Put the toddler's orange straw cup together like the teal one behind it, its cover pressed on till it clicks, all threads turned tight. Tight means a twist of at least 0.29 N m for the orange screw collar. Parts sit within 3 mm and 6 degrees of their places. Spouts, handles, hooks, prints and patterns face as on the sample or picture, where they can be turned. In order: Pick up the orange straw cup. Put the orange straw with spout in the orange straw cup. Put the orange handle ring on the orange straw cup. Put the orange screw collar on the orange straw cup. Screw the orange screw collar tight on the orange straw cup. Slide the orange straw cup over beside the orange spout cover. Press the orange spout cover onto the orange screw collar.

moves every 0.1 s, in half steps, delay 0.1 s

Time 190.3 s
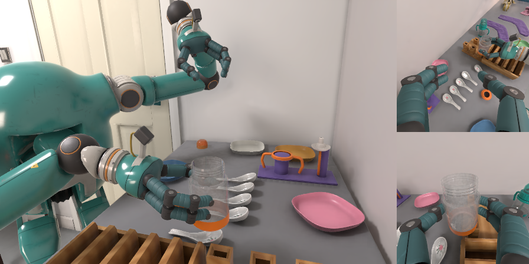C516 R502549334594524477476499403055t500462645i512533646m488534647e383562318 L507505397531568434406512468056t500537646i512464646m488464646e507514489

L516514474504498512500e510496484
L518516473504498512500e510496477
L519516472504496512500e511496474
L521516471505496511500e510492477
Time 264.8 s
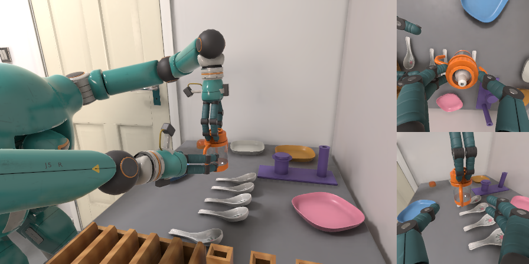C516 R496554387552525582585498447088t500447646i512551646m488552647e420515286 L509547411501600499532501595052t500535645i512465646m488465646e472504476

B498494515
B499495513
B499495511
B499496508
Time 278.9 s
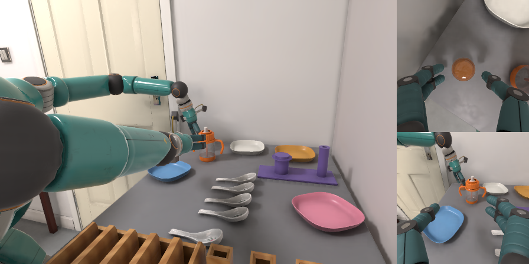C516 R487554421514525596599498486088t500447646i512551646m488552647e459515297 L496582503531595507524500403070t500544645i512457647m488458647e405517515

L507522501e504504495
L503506501
hold
Lt500495500i500504500m500504500
Li500505500m500505500
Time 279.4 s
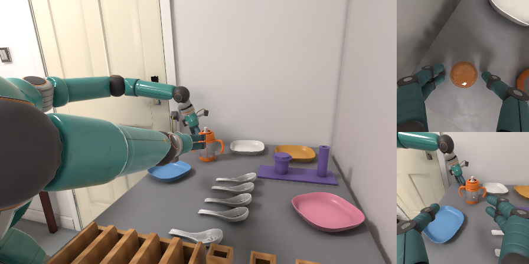C516 R487554421514525596599498486088t500447646i512551646m488552647e458515297 L498586503531595508524500403070t500544645i512457647m488458647e407519514

Lt500495500i500505500m500505500
Lt500495500i500505500m500505500
Lt500495500i500505500m500505500
Lt500495500i500505500m500505500
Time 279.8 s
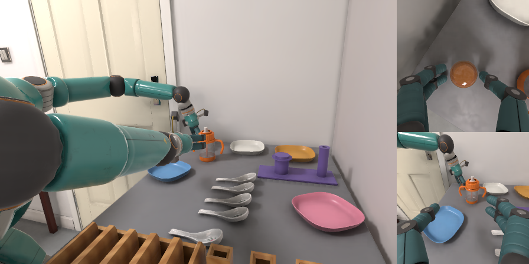C516 R487554421514525596599498486088t500447646i512551646m488552647e459515297 L498586503531595508524500403057t500538645i512463647m488464647e407519514

Lt500495500i500505500m500505500
Lt500496500i500505500m500505500
Lt500496500i500505500m500505500
Lt500500501i500501500m500501500
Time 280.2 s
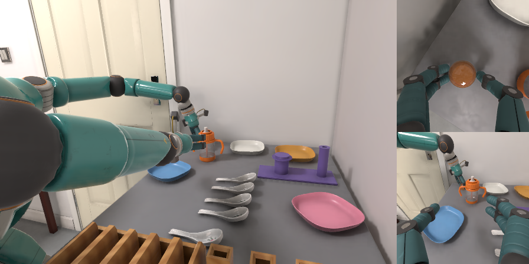C516 R487554421514525596599498486088t500447646i512551646m488552647e459515297 L498586503531595508524500403048t500533645i512468647m488469647e407519514

Lt500488497i500509498m500509498
Lt500475492i500518495m500518495
Lt500466486i500525492m500525492
Lt500468487m500525492
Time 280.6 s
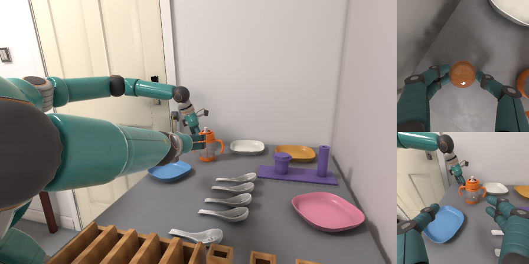C516 R487554421514525596599498486088t500447646i512551646m488552647e459515297 L498586503531595508524500403042t500530645i512470646m488470646e407519514

Lt500468488i500527492m500527492
Lt500469488
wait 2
L500502500
hold
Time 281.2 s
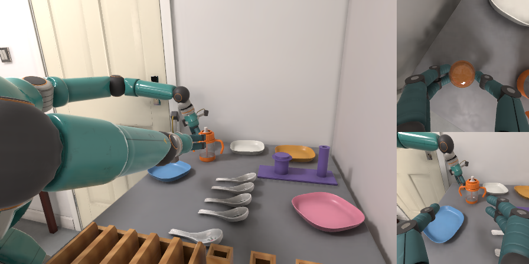C516 R487554421514525596599498486088t500447646i512551646m488552647e458515297 L498586503531595508524500403041t500529644i512470646m488471646e407519514

hold
L500472500
L500440500
L500412500
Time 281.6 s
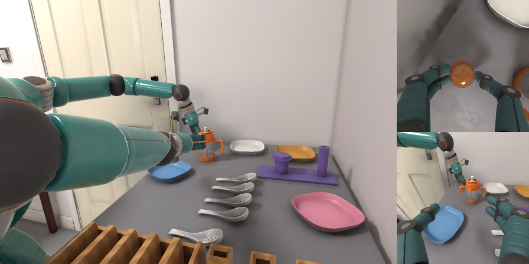C516 R487554421514525596599498486088t500447646i512551646m488552647e459515297 L498580503531595508524500403041t500529644i512470646m488471646e406516514

L498402496
L497398486500502500500e499458498
L495402473e502456495
L489418452500504500500
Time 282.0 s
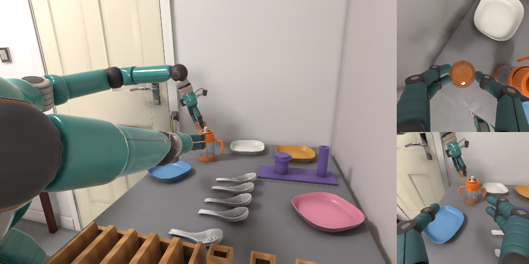C516 R487554421514525596599498486088t500447646i512551646m488552647e459515297 L497561501531595507523500403041t500529644i512470646m488471646e406510514

L485434427500506500500
L479464412500508500500
L479482403500510500500
L478496401500510500500
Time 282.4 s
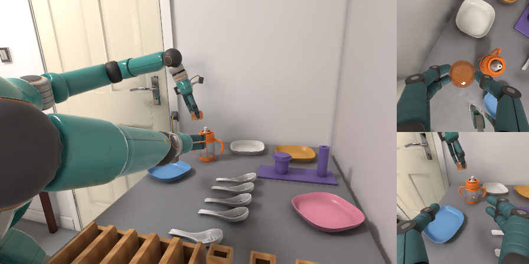C516 R487554421514525596599498486088t500447646i512551646m488552647e459515297 L493549484532595506518500402041t500529644i512470646m488471646e407504513

L480500404498508501500e523494484
L483504423499506503500e521494485
L488504446500506500500e517498489
L492504471e508500494
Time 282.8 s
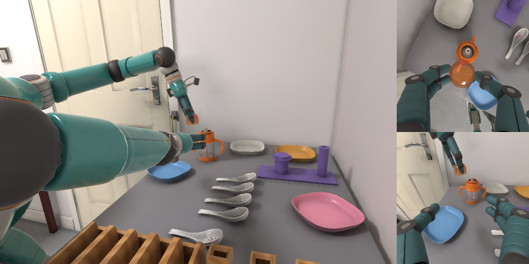C516 R487554421514525596599498486088t500447646i512551646m488552647e458515297 L489549465532595504512501401041t500529644i512470646m488471646e412503509

hold
L500500500498500501500
hold
hold
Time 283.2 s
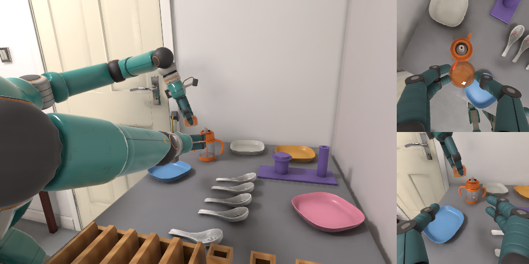C516 R487554421514525596599498486088t500447646i512551646m488552647e458515297 L489549464532595504511500401041t500529644i512470646m488471646e412503509

hold
hold
L528500506
L556502512
L564508510501500502500
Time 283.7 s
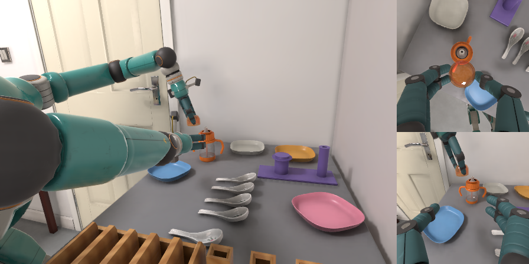C516 R487554421514525596599498486088t500447646i512551646m488552647e458515297 L495549465532595503511500401041t500529644i512470646m488471646e415504506

L555514510
L533526508
L511534503
L503530501
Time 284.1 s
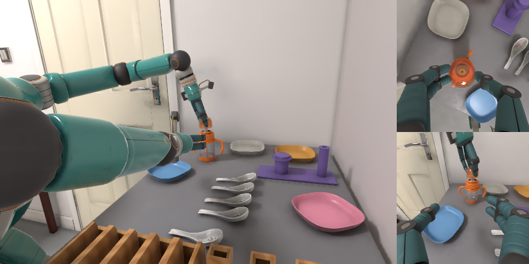C516 R487554421514525596599498486088t500447646i512551646m488552647e458515297 L502555466531595504511500401042t500529644i512470646m488471647e420507502

L500524500
L499518498
L500516500
L500516500
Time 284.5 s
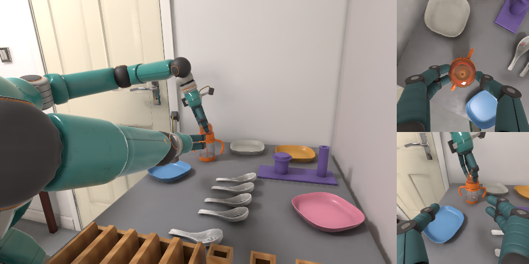C516 R487554421514525596599498486088t500447646i512551646m488552647e458515297 L502558466532595504511500401042t500530645i512470647m488470647e420509503

L500520500e502500499
L500526500
L498532501
L498538501
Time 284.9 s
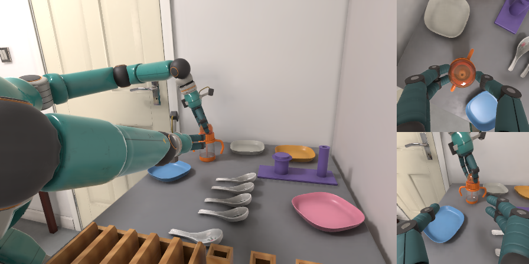C516 R486554421514525596599498486088t500447646i512551646m488552647e459515297 L502559466533594504511500401043t500529644i512470646m488470646e419509503

L498542501
L499544503
hold
hold
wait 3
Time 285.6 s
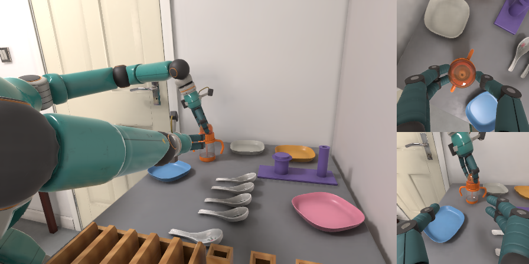C516 R486554421514525596599498486088t500447646i512551646m488552647e458515297 L502559466534594504511500401043t500529644i512469646m488470646e419509503

hold
L498534501
L498524501
L501516502
L500508500
L500498500
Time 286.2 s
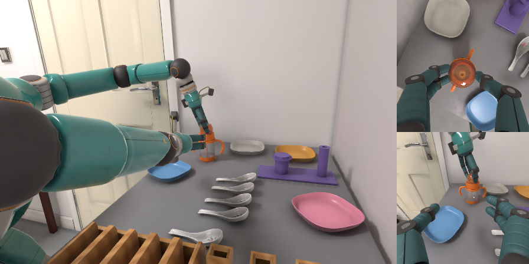C516 R486554421514525596599498486088t500447646i512551646m488552647e459515297 L502559466532595504511501401043t500530645i512470647m488470646e420509503

L500490500
L500482500
L500478500
L500486500
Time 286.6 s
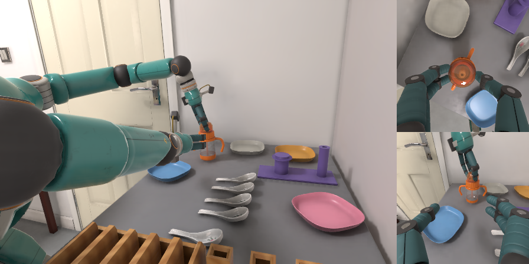C516 R487554421514525596599498486088t500447646i512551646m488552647e458515297 L502556466531595504511500401043t500530645i512469647m488470646e420508503

hold
hold
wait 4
L500504500
L500508500
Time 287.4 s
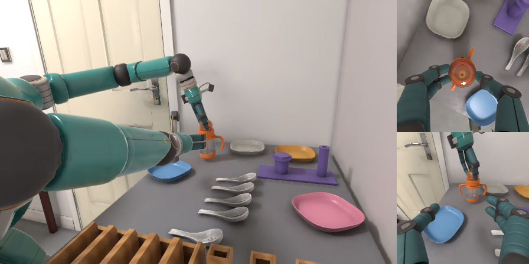C516 R487554421514525596599498486088t500447646i512551646m488552647e458515297 L502555466531595504511500401043t500530645i512469647m488470646e420507502

L500512500
L500512500
L500512500
L500510500t500475491i500521494m500520494
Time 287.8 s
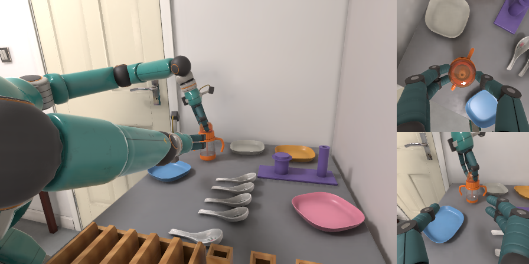C516 R487554421514525596599498486088t500447646i512551646m488552647e458515297 L502558466531595504511500401043t500530645i512469647m488470647e420509503

L500506500t500491498i500507499m500507499
Lt500501500i500499500m500499500
Lt500502500i500498500m500498500
Lt500503500i500497500m500497500
Lt500503500i500496500m500496500
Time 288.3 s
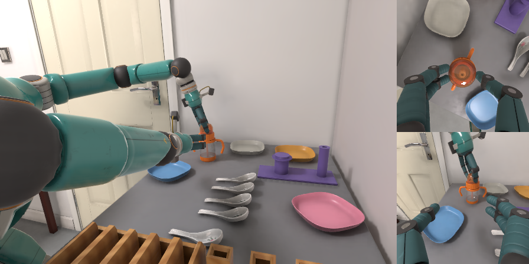C516 R487554421514525596599498486088t500447646i512551646m488552647e458515297 L502559466531595504511500401048t500533645i512467647m488468647e420509503

Lt500512500i500489500m500489500
hold
hold
Lt500503501
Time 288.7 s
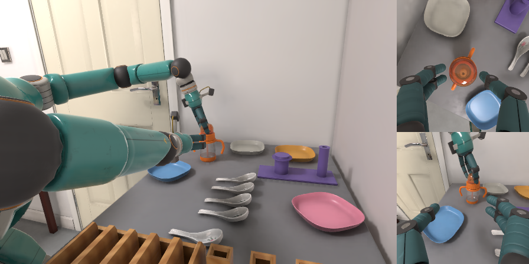C516 R487554421514525596599498486088t500447646i512551646m488552647e458515297 L502559466531595504511500401066t500542645i512459647m488460647e420509503

hold
Lm500499500
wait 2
L497468499
L496436500
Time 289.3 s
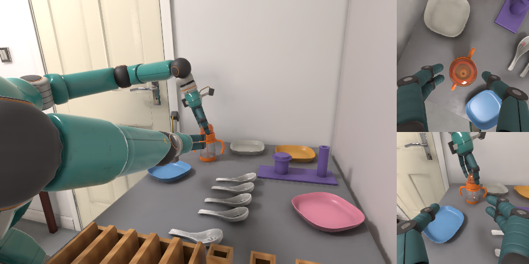C516 R487554421514525596599498486088t500447646i512551646m488552647e458515297 L502558466531595504511500401071t500545646i512456647m488457647e420509503

L490410498e495454498
L483402497
L476396497
L471402497
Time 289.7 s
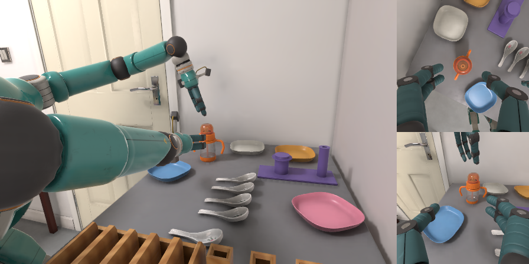C516 R487554421514525596599498486088t500447646i512551646m488552647e459515297 L499535466532595504511500401071t500545646i512456647m488457647e418498502

L474422498
L481444498
L490472498
L497492499
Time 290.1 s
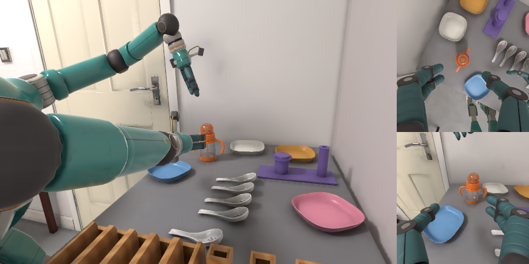C516 R487554421514525596599498486088t500447646i512551646m488552647e459515297 L494522465532595504511500401071t500545646i512456647m488457647e417493501

hold
hold
hold
hold
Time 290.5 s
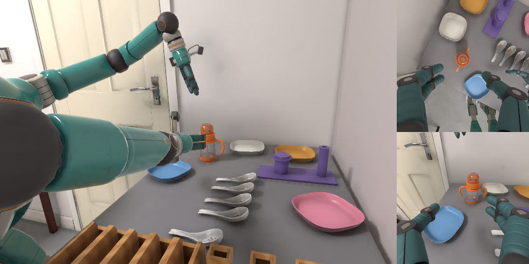C516 R487554421514525596599498486088t500447646i512551646m488552647e459515297 L494522465531595504511500401071t500545646i512456647m488457647e417493501

hold
hold
hold
hold
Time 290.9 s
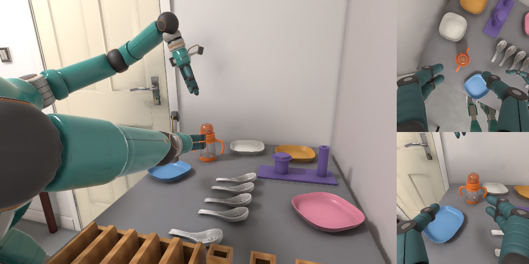C516 R487554421514525596599498486088t500447646i512551646m488552647e459515297 L494522465531595504511500401071t500545646i512456647m488457647e417493501

done
